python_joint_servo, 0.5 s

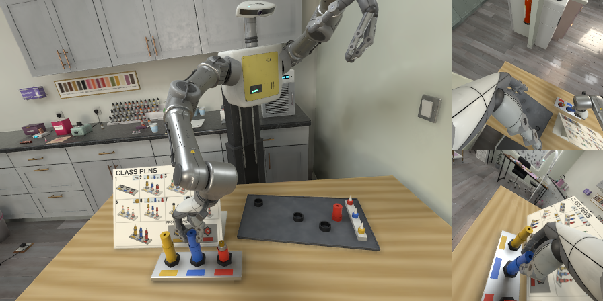R joints 66 60 -93 38 -95 92 -45, 596 -615 114, 0 0 -100, -79 -61 0, 19, tips 16 32 134, 27 67 136, 6 68 135, -11 46 60. L joints 110 2 -31 32 71 -101 81, 694 -204 586, -42 -54 -73, -79 -17 59, 104, tips 9 10 133, 25 -112 135, 6 -113 135, -11 -113 131. Torso joints 894. Base. Camera 1109 -708 593, -83 38 -40, 46 88 -12
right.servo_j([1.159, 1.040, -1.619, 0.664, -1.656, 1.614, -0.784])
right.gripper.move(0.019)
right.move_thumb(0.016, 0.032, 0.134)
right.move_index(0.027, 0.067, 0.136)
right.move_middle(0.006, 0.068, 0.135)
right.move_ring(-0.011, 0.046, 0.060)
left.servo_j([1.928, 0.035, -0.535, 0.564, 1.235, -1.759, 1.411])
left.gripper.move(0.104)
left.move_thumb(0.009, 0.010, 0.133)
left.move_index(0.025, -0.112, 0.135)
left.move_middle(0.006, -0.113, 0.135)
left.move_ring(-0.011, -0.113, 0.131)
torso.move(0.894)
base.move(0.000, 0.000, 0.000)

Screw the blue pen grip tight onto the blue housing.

right.servo_j([1.151, 1.009, -1.608, 0.588, -1.628, 1.649, -0.758])
right.gripper.move(0.004)
right.move_thumb(0.017, 0.053, 0.127)
right.move_index(0.024, 0.055, 0.132)
right.move_middle(0.006, 0.060, 0.131)
left.servo_j([1.931, 0.033, -0.536, 0.557, 1.236, -1.757, 1.407])
